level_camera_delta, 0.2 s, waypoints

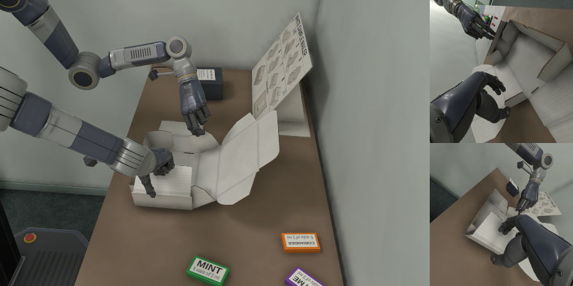R -116 780 817, 18 98 8, 13 -10 99, 56, tips 15 11 124, 24 82 125, 6 82 125, -10 40 66, -21 39 60. L -10 790 1069, 44 90 -3, 7 0 100, 37, tips 16 -20 124, 24 -72 125, 7 -72 125, -10 -40 66, -21 -39 60. Base. Camera 895, 3 62 78, 100 -4 0

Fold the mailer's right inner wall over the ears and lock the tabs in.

R500500500500500500501t500500500i500501500m500500500r500500499l500500499 L503515499500500500493t499497500i500505500m500505500r500500500l500500500 B500500500
